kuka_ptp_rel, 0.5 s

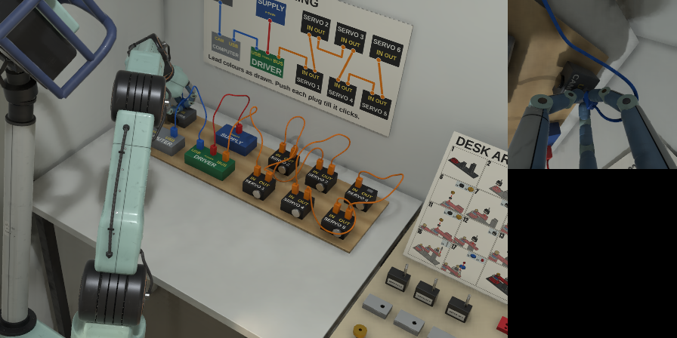R joints -36 25 77 -37 44 51, 604 323 68, 54 2 -84, 84 6 54, 18, tips 0 -23 146, 12 -5 143, -13 -7 144. Torso joints 55. Base. Camera -636 -673 1152, 66 40 -64, 56 -83 5

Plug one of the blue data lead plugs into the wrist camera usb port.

PTP_REL {A1 0.22, A2 0.78, A3 0.35, A4 -0.14, A5 -0.68, A6 0.29}
GRIP(27.4)
SET_thumb({thumb_x 0.0, thumb_y 2.4, thumb_z -0.6})
